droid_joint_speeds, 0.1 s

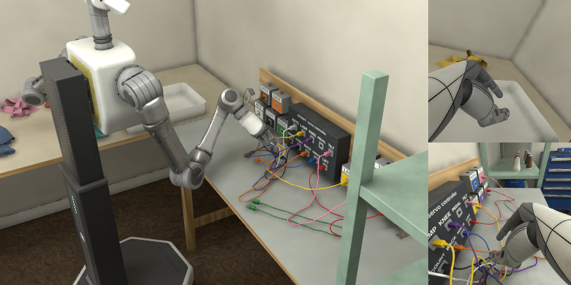R joints 14 7 -17 115 -43 -113 115, 550 -329 966, 58 -14 -80, -24 -97 0, 12, tips 15 30 134, 16 71 136, 7 46 78, -11 43 71. L joints -39 46 -13 140 -37 -57 151, 381 422 981, 83 -22 -51, -26 -97 0, 13, tips 15 -30 134, 16 -71 135, 7 -47 80, -11 -43 71. Torso joints 790. Base. Camera -466 -1555 1916, 45 73 -52, 84 -54 -4

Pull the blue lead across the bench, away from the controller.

[-0.32, -0.16, -0.49, -0.14, -0.41, 0.03, 0.62, 0.88, 0.000, 0.000, 0.000, 0.000, 0.000, 0.000, 0.000, 0.004, 0.010, 0.000, 0.000, 0.000, 0.01, -0.01, -0.01, -0.03, -0.01, 0.01, 0.00, 0.87, 0.000, 0.000, 0.000, 0.000, 0.000, 0.000, 0.000, 0.000, 0.000, 0.000, 0.000, 0.000, 0.009, 0.000, 0.000, 0.00]
